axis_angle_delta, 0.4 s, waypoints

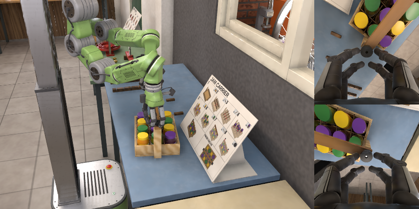R 309 -524 181, -1 1 -100, 17 -99 -1, 32, tips 18 -24 147, 18 24 146, -18 12 143, -18 -13 143. L 366 -238 182, 0 1 -100, -90 -43 0, 32, tips 19 25 147, 18 -24 147, -18 -12 143, -18 12 143. Base. Camera 72 -1545 841, 21 85 -48, 97 -24 -1

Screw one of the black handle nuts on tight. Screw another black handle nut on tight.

right position: 0.9 -1.3 0.0; rotation: 0.00 -0.01 1.00 53.8; gripper: 3.7; thumb: 0.0 -0.2 0.0; index: 0.0 0.2 0.0; middle: 0.0 1.3 0.3; ring: 0.0 -1.3 0.3
left position: -0.9 -1.2 0.0; rotation: 0.00 -0.01 1.00 53.9; gripper: 3.7; thumb: 0.0 0.1 0.0; index: 0.0 -0.3 0.0; middle: 0.0 -1.4 0.4; ring: 0.0 1.4 0.4
base: 0.0 -0.1 0.0
